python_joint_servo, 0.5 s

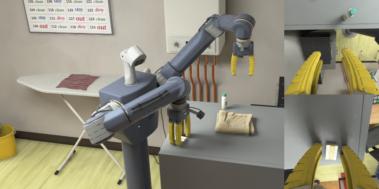R joints 125 46 -93 103 -110 133 6, 502 -260 9, 0 0 -100, 11 -99 0, 57. L joints 145 28 -119 78 -91 128 112, 545 219 132, 0 0 -100, -90 -43 0, 60. Camera 1333 -1443 946, -58 68 -44, 78 62 -8
right.servo_j([2.177, 0.796, -1.629, 1.796, -1.916, 2.315, 0.099])
right.gripper.move(0.057)
left.servo_j([2.532, 0.495, -2.077, 1.365, -1.585, 2.236, 1.949])
left.gripper.move(0.060)

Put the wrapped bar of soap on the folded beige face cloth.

right.gripper.move(0.025)
left.gripper.move(0.059)
